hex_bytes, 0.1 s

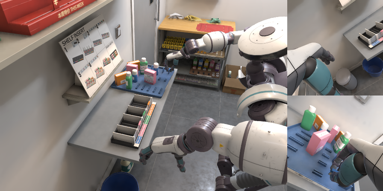R 199 883 1498, -14 99 4, -93 -14 34, 3, tips 21 46 153, 30 69 154, 5 70 155. L 75 710 512, 0 100 0, 95 0 -33, 119, tips 22 14 152, 30 -130 154, 6 -130 154. Base. Camera 972, 0 61 80, 100 0 0

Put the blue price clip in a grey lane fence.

8FD7787E2800800800FFF800800800800800800800800800800800800800800800000800800800800800800800800800800800800
